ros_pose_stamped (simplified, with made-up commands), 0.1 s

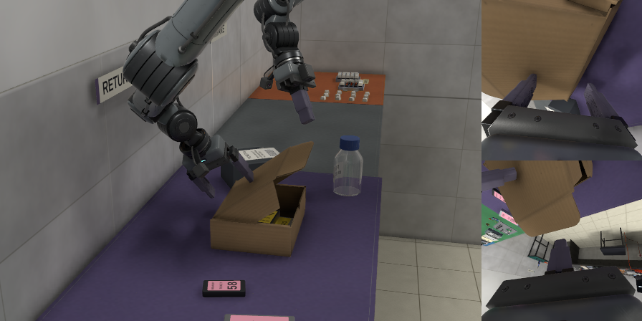R 193 -173 258, -49 37 -79, -20 -93 -31, 0. L 330 -54 114, -30 -53 -79, 86 20 -47, 94. Base. Camera -318 1109 640, 44 -83 -33, -88 -47 0
right_pose: {position: {x: 0.1929, y: -0.1727, z: 0.2575}, orientation: {x: -0.944, y: 0.055, z: 0.272, w: 0.178}}
right_gripper: {position: 0.0000}
left_pose: {position: {x: 0.3303, y: -0.0542, z: 0.1135}, orientation: {x: 0.543, y: 0.775, z: -0.322, w: 0.031}}
left_gripper: {position: 0.0935}
base: {forward: 0.0000, left: 0.0000, turn_left: 0.000}

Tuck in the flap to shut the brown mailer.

right_pose: {position: {x: 0.1589, y: -0.1399, z: 0.2389}, orientation: {x: -0.932, y: 0.047, z: 0.324, w: 0.156}}
right_gripper: {position: 0.0004}
left_pose: {position: {x: 0.3286, y: -0.0528, z: 0.1114}, orientation: {x: 0.528, y: 0.783, z: -0.329, w: 0.022}}
left_gripper: {position: 0.0936}
base: {forward: -0.0001, left: 0.0000, turn_left: 0.000}
